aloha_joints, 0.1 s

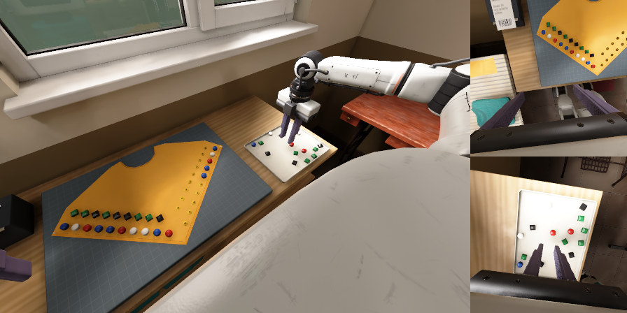R joints 67 82 -74 94 -94 83 -77, 406 -500 864, 0 0 -100, -100 0 0, 28. L joints 104 59 -81 126 -71 102 -110, 340 230 1040, 0 0 -100, 0 -100 0, 128. Torso joints 357. Base. Camera 132 -47 1322, 52 -39 -76, -60 -80 0
[1.823, 1.030, -1.417, 2.198, -1.242, 1.788, -1.927, 1.00, 1.163, 1.427, -1.296, 1.649, -1.638, 1.444, -1.350, 0.22, 0.357, 0.000, 0.000, 0.000]

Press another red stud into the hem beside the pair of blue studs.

[1.823, 1.030, -1.417, 2.198, -1.243, 1.788, -1.927, 1.00, 1.136, 1.447, -1.302, 1.582, -1.629, 1.408, -1.435, 0.22, 0.357, 0.000, 0.000, 0.000]
